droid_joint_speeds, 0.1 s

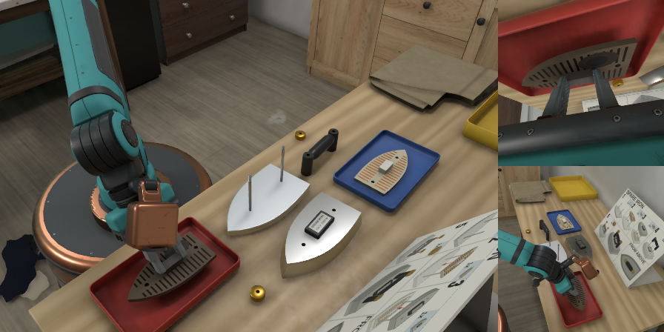R joints 25 -11 126 23 37 -40, 594 -185 54, 54 1 -84, -1 100 1, 35. Camera 1005 -390 668, -53 51 -68, 70 71 -1

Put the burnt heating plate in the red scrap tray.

[0.00, 0.02, 0.05, 0.05, -0.07, -0.06, 0.79]
